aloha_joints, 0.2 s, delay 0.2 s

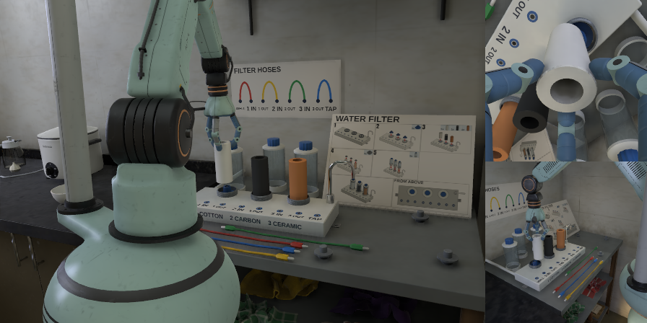R joints -37 32 92 -3 53 8, 427 324 217, 0 -1 -100, 86 52 -1, 45, tips 0 -30 146, 26 15 146, -26 16 146. Torso joints 318. Base. Camera -372 -605 495, 66 70 -27, 71 -70 -6
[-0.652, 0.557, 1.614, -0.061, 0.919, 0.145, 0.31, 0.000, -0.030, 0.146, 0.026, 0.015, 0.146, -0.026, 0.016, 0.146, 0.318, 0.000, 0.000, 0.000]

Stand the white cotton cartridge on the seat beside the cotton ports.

[-0.656, 0.622, 1.539, -0.062, 0.915, 0.156, 0.21, 0.000, -0.015, 0.141, 0.007, 0.005, 0.138, -0.008, 0.005, 0.138, 0.318, 0.000, 0.000, 0.000]
